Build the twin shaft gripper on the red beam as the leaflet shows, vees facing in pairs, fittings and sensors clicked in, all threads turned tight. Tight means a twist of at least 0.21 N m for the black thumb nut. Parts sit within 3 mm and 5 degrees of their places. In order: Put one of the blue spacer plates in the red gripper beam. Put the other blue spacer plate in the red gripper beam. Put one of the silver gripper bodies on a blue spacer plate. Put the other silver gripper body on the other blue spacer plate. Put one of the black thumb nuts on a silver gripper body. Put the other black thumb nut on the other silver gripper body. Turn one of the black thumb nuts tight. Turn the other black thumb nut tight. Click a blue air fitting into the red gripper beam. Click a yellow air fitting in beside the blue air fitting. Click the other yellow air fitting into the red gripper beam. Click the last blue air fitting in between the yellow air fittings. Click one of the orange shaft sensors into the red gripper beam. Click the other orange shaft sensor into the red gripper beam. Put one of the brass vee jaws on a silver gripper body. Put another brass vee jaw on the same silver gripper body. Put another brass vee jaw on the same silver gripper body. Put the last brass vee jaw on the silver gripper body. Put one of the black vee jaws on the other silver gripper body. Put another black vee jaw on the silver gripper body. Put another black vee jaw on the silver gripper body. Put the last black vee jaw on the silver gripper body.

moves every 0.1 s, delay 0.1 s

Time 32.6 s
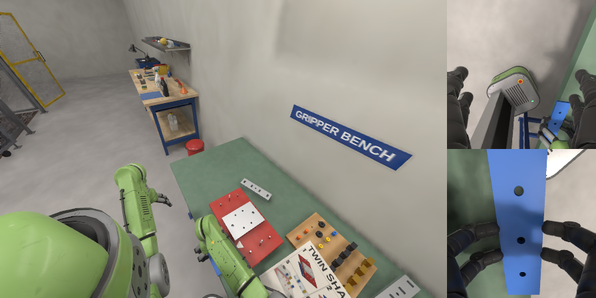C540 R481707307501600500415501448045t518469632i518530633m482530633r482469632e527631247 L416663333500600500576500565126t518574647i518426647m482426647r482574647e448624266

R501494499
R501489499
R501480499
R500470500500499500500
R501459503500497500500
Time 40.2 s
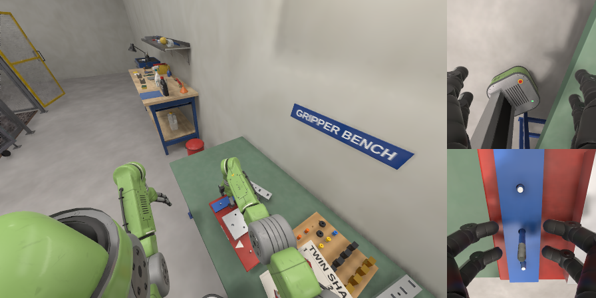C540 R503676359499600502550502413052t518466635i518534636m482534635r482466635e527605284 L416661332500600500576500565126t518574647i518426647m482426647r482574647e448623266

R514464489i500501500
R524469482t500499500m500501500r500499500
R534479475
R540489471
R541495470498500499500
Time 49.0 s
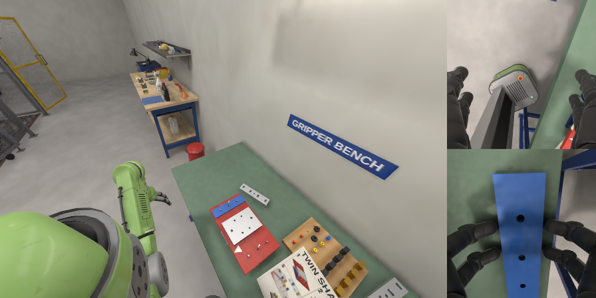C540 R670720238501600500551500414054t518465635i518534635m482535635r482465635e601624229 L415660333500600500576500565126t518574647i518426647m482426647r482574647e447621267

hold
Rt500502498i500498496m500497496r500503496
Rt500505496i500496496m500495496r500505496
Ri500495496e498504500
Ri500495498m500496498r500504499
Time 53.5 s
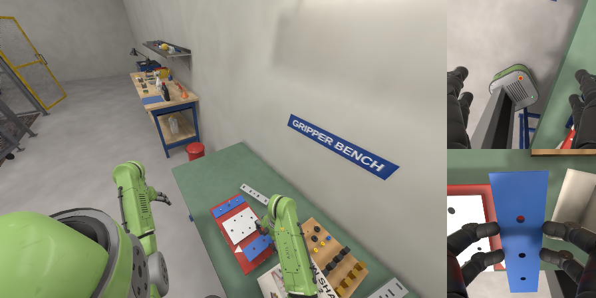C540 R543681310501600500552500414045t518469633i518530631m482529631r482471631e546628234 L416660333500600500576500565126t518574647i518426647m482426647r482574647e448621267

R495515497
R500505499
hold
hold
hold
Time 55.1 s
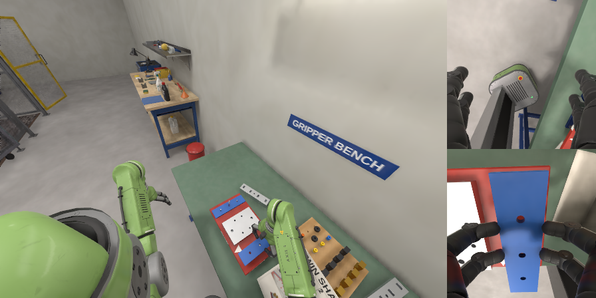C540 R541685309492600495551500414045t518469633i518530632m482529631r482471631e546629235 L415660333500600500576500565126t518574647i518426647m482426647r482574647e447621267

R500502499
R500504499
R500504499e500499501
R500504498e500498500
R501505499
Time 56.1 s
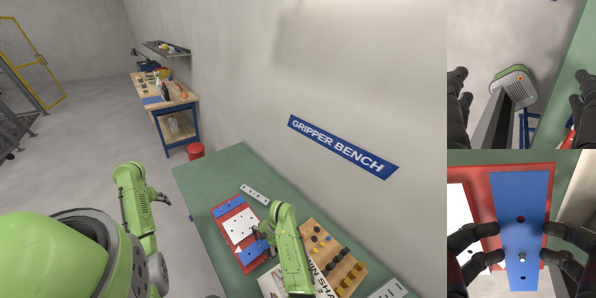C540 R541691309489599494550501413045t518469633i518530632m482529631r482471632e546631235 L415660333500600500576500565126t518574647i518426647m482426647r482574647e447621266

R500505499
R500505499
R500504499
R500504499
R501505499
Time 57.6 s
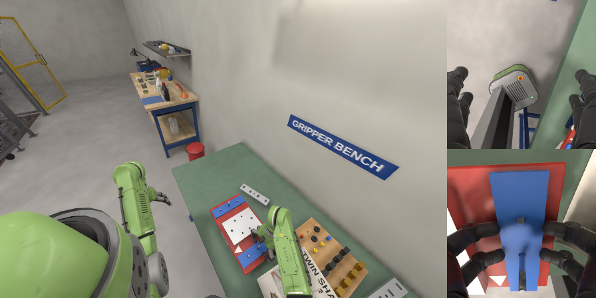C540 R541700309489599494550501413045t518469633i518530632m482529631r482471632e546634236 L415660333500600500576500565126t518574647i518426647m482426647r482574647e447621266

R500503499
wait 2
Rt500505498i500493498m500495499r500505498
R500499499t500502500i500498500m500498500r500502500
R500498498t500499501i500500501m500501500r500499500
R500496498i500501502r500498500
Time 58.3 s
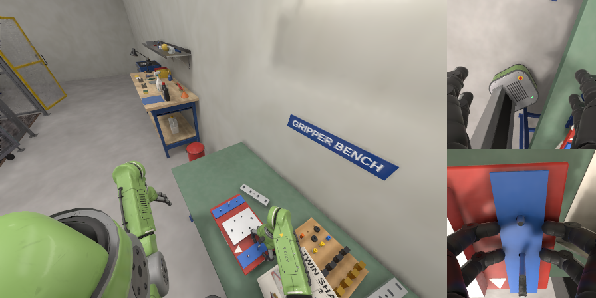C540 R541700309489599494550501413047t518469634i518531632m482529632r482471632e547634236 L415660333500600500576500565126t518574647i518426647m482426647r482574647e447621266

R500495499t500498503i500502503m500503500r500497500
R500494499t500497504i500502504m500504500r500497500
R500493499t500495507i500506508m500508508r500492506
R501491499t500489511i500511511m500513515r500486515
R501486499t500487509i500516510m500513513r500486513
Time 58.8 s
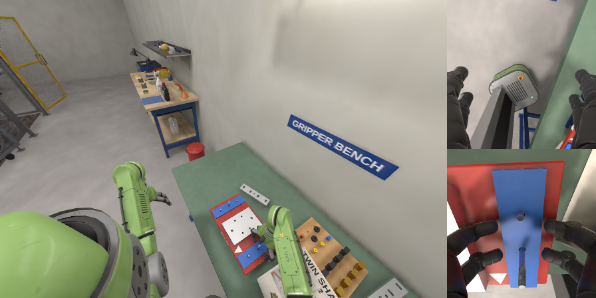C540 R541697309489599495550501413060t518462642i518538641m482538639r482462638e547633235 L415660333500600500576500565126t518574647i518426647m482426647r482574647e447621266

R500480499t500484505i500518506m500517508r500483509
R500470499t500483501i500519502m500517503r500483503
R500461499t500479500i500519500m500519501r500481501
R500460499t500480499i500519499m500519500r500481500
R500468499t500487500m500515499r500485499
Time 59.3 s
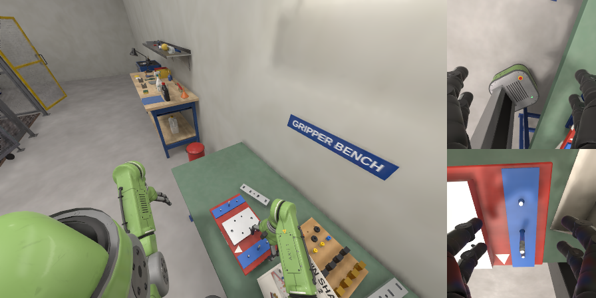C540 R541682309489599495550501413111t518437647i518564647m482562647r482438647e547627235 L415660333500600500576500565126t518574647i518426647m482426647r482574647e447621266

R500491499t500493500
R501511500t500496500
R501513499t500499499
hold
hold
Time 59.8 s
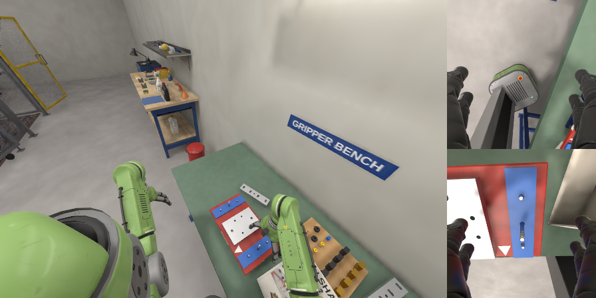C540 R541681309489599494550501413126t518426647i518574646m482574646r482426646e547627236 L415660333500600500576500565126t518574647i518426647m482426647r482574647e447621266

hold
R500499499
hold
Rt500500501
hold
hold
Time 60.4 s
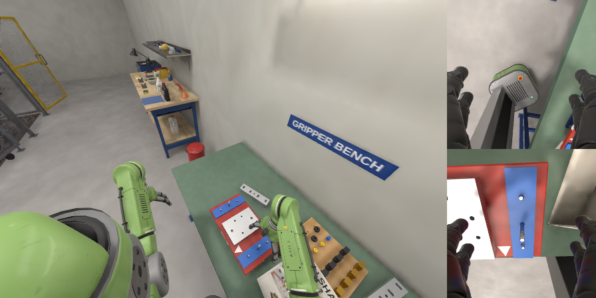C540 R541681309489599494550501413126t518426647i518574646m482574646r482426646e547627236 L415660333500600500576500565126t518574647i518426647m482426647r482574647e447621266

hold
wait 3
R506489504t500502500i500496501m500496501r500504501
R513478510t500508500i500491501m500490501r500510501
R523479521t500511499i500488500m500487500r500513500
R532485530t500510500i500489500m500489500r500511500
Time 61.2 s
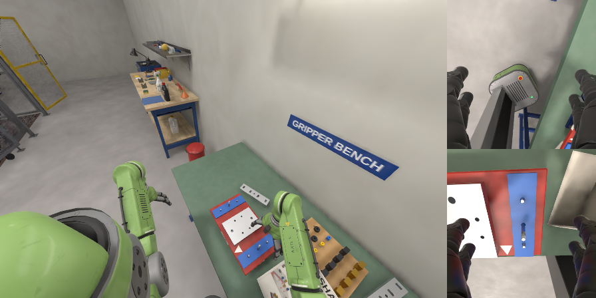C540 R546675314489599495550501413116t518434647i518566647m482565647r482435647e548624242 L416660333500600500576500565126t518574647i518426647m482426647r482574647e448621267

R537491535t500508499i500490499m500490499r500511499
R539497536t500506500i500489500m500489500r500511500
R540501535500501499500t500505500i500489500m500488500r500512500
R541502532t500506500i500488500m500488500r500512500
R545504524502501499500t500507500i500489500m500488500r500512500
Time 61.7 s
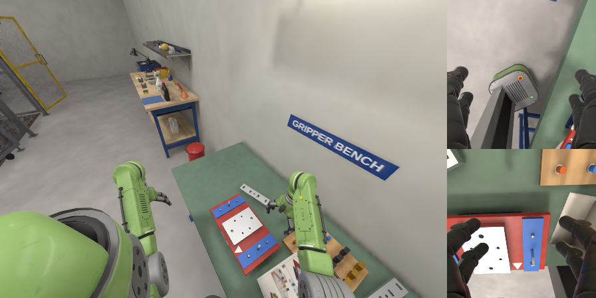C540 R565673332489599493549499413092t518443647i518551647m482550647r482450647e556617263 L415660333500600500576500565126t518574647i518426647m482426647r482574647e447621266

R548505512t500509500i500490500m500495500r500505500
R545506491502501498500t500509500i500495500m500495500r500505500
R540507472t500509500i500497500
R530507458501501499500t500498500i500498500
R522505451501501499500t500501500i500491499m500492499r500508499
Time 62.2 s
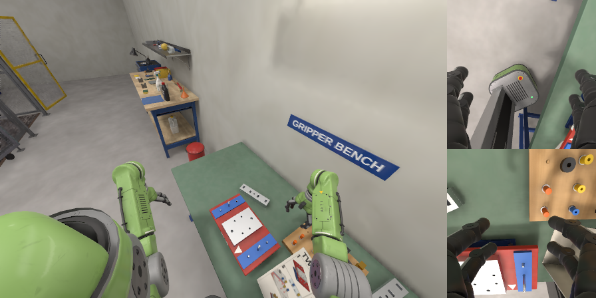C540 R589677327490599495548501412069t518456647i518541647m482541647r482459647e563619259 L415660332500600500576500565126t518574647i518426647m482426647r482574647e447621266

R517505448500502498500t500502500i500499500m500499500r500501500
R515505448
R517504450499501499500t500505500
R522503451499502499500
R527502453500502498500
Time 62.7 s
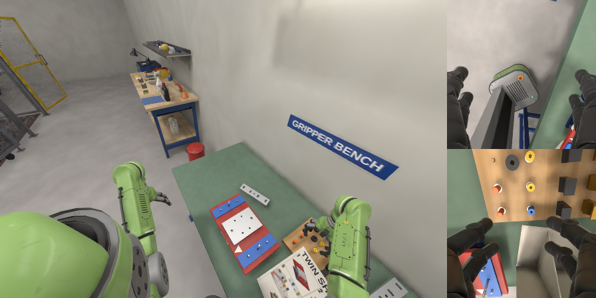C540 R600679300492600497545501411064t518459647i518539647m482540647r482461646e559622240 L415660333500600500576500565126t518574647i518426647m482426647r482574647e447621267

R531501456500502498500e498496482 Le500501500
R536500461500502499500
R541499465500502499500
R545498470499502498500
R548497475499502497500
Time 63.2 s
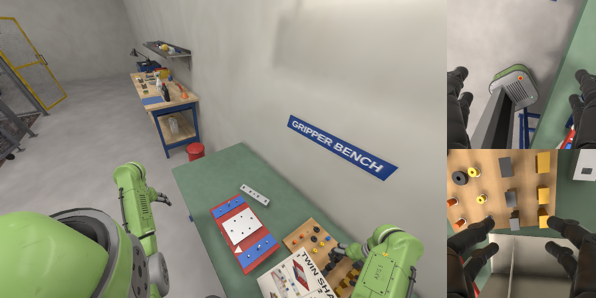C540 R618679281494600498542501409064t518460647i518539647m482540647r482461646e563621235 L415661333500600500576500565126t518574647i518426647m482426647r482574647e447622267

R549497480500503497500
R550497483501503498500
R551501485501503498500
R551506486501503497500
R547516487
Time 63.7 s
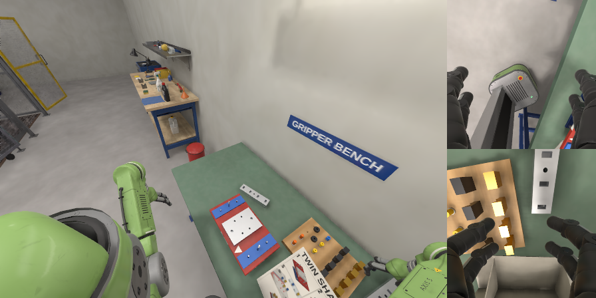C540 R647680271497600499537501407064t518460647i518539647m482540647r482461646e580619238 L415661333500600500576500565126t518574647i518426647m482426647r482574647e447622267

R542526488501502497500
R532537491
R522543494
R511542497
R504535499
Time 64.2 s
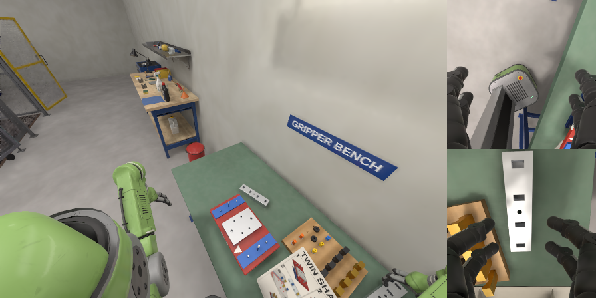C540 R663699266498600500535500406064t518460647i518539647m482540647r482461646e593622240 L415661333500600500576500565126t518574647i518426647m482426647r482574647e447622266

R500521500
hold
hold
hold
hold
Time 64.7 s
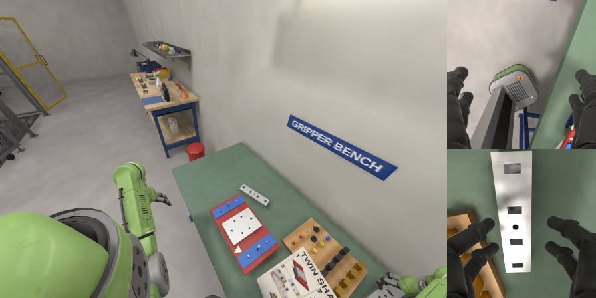C540 R663705266499600500535500406064t518460647i518539647m482540647r482461646e594623240 L415661333500600500576500565126t518574647i518426647m482426647r482574647e447622266

hold
R499500501
R498499501
hold
hold
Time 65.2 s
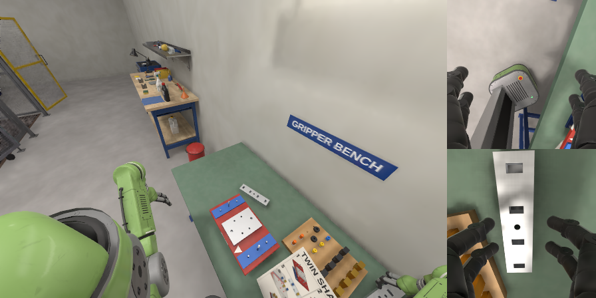C540 R663705267500600500535500406064t518460647i518539647m482540647r482461646e593624240 L415661333500600500576500565126t518574647i518426647m482426647r482574647e447622266

hold
R498507501
R497515503500500499500
R497519503
R497519502
R498516501
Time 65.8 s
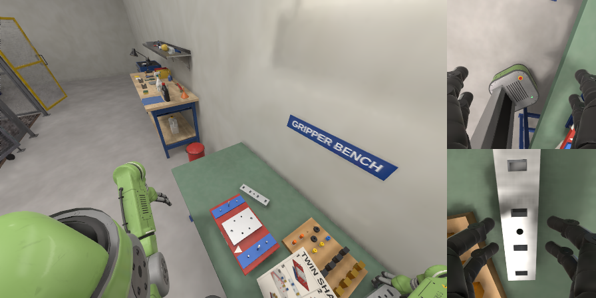C540 R662712268500600500535500406064t518460647i518539647m482540647r482461646e594625241 L415661333500600500576500565126t518574647i518426647m482426647r482574647e447622266

R498512499
R499506499
hold
hold
hold
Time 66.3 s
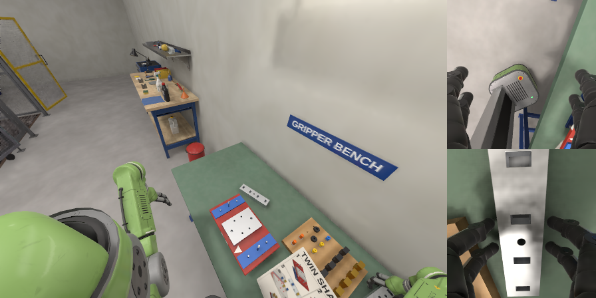C540 R662716268500600500535500406064t518460647i518539647m482540647r482461646e595626241 L415661333500600500576500565126t518574647i518426647m482426647r482574647e447622266

Rt500503500i500497500m500497500r500503500
Rt500508500i500492500m500492500r500508500
Rt500512500i500488500m500488500r500512500
Rt500508500i500492500m500492500r500508500
Rt500509498i500487497m500487498r500512498
Rt500519494i500472490m500472491r500528491
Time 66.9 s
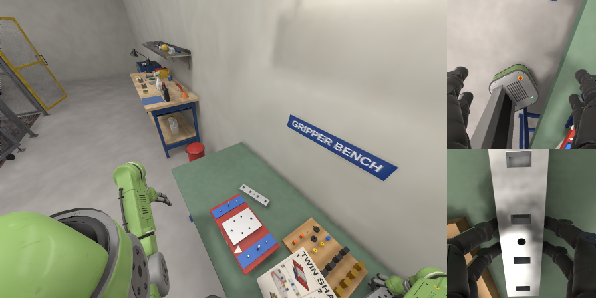C540 R662716268500600500535500406047t518469647i518531647m482532647r482469647e595626241 L415661333500600500576500565126t518574647i518426647m482426647r482574647e447622266

Rt500530488i500457480m500457481r500542481
Rt500531487i500456479m500456479r500544479
hold
Ri500457480m500457480
R500496499r500542480
R500492499
R499481500
R498467502
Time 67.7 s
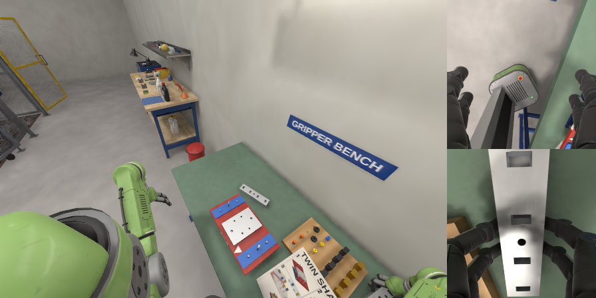C540 R661714268500600500535500406043t518471646i518530646m482530646r482471646e593626241 L415661333500600500576500565126t518574647i518426647m482426647r482574647e446622266

R492455506
R483445511500499500500
R474447517
R468456523500499500500
R462468527499498501500
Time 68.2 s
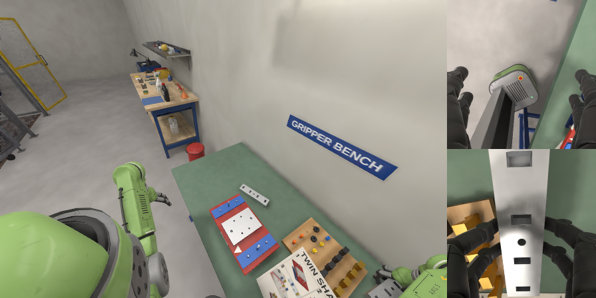C540 R652691275501600500536500407043t518471646i518530646m482530646r482471646e582624240 L415661333500600500576500565126t518574647i518426647m482426647r482574647e447622266

R459474530500498501500
R456480531500498500500
R455483531500498500500
R454485531500498501500
R453486531500498501500
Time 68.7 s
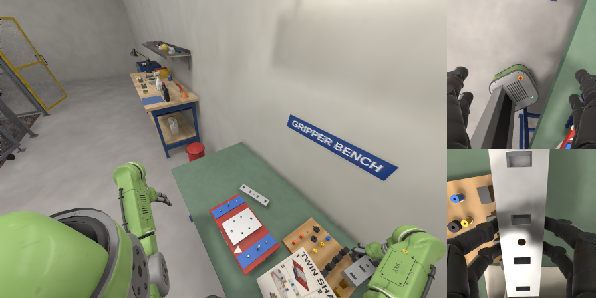C540 R631682290501600500539499408043t518471646i518530646m482530646r482471646e569624242 L415661333500600500576500565126t518574647i518426647m482426647r482574647e447622266

R452486530500498501500
R451486528501497501500
R451486527
R450486525500498500500
R450485523500498500500
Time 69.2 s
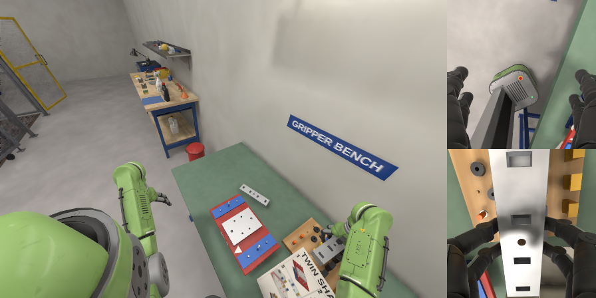C540 R603676307501600499543499410043t518471646i518530646m482530646r482471646e560623243 L415661332500600500576500565126t518574647i518426647m482426647r482574647e447622266

R449484521501498501500
R448484517501498501500
R447485513500497501500
R446486508
R445486504501498501500
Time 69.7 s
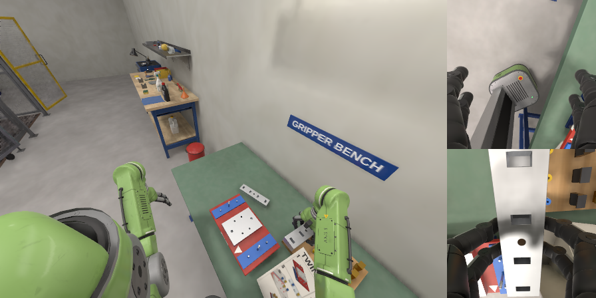C540 R575670316501600499547499412043t518471646i518530646m482530646r482471646e553622243 L415661332500600500576500565126t518574647i518426647m482426647r482574647e447622266

R445487497501498500500
R445489491500498500500
R447492485500498501500
R449497480500498501500
R454510479e493508481
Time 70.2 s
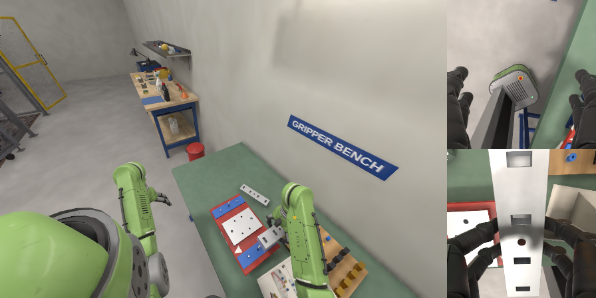C540 R549666312501600500550500413043t518471646i518530646m482530646r482471646e546623235 L415661332500600500576500565126t518574647i518426647m482426647r482574647e447622266

R463522482500499501500e496511484
R477528489
R490526495
R498516498
hold
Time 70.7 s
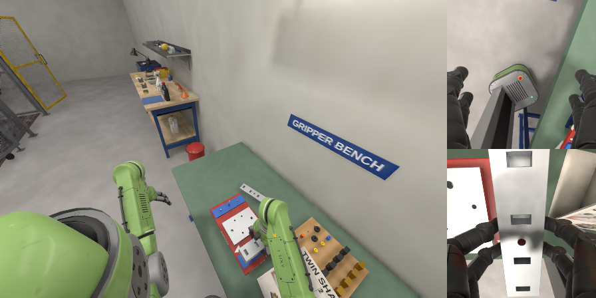C540 R535679306501600500551499414043t518471646i518530646m482530646r482471646e545628230 L416660333500600500576500565126t518574647i518426647m482426647r482574647e447621266

hold
hold
hold
hold
R500497498
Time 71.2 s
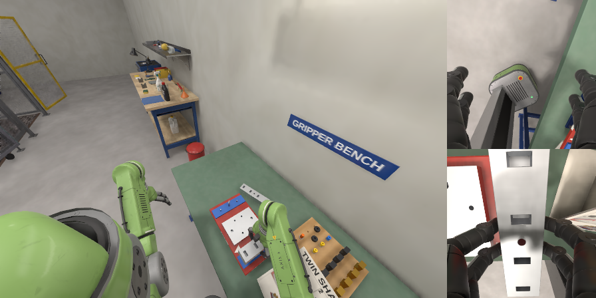C540 R535679306500600500551500414043t518471646i518530646m482530646r482471646e545628230 L415660333500600500576500565126t518574647i518426647m482426647r482574647e447621266

hold
R501497498
hold
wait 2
R500498499
R499500500
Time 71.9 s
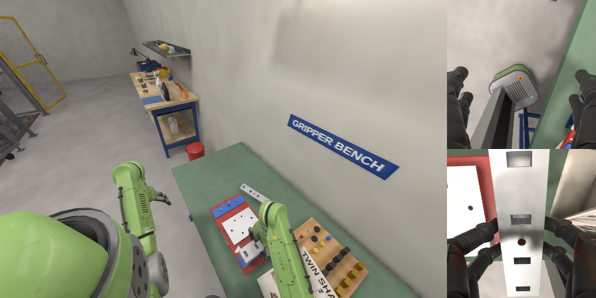C540 R536679306500600500551500414043t518471646i518530646m482530646r482471646e545628230 L415660333500600500576500565126t518574647i518426647m482426647r482574647e447621266

R499502500
R500502499
R501502499
R501502499
R500502498
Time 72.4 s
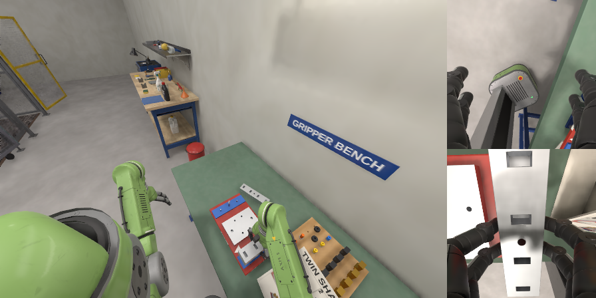C540 R535682306500600500551500414043t518471646i518530646m482530646r482471646e545629230 L415660333500600500576500565126t518574647i518426647m482426647r482574647e447621266

R500502498
R500502499
R500502499
R500502499
R500503498
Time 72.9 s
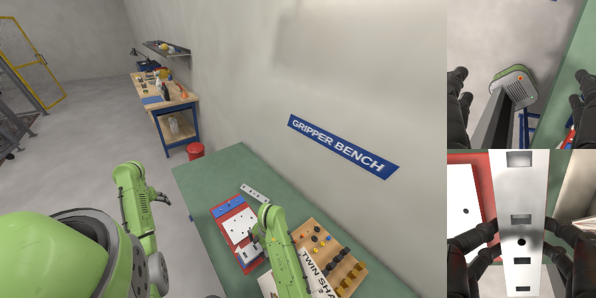C540 R535684306500600500551500414043t518471646i518530646m482530646r482471646e545631230 L415660333500600500576500565126t518574647i518426647m482426647r482574647e447621266

R500503498
R500502499
R500502499
R501502499
R501502499
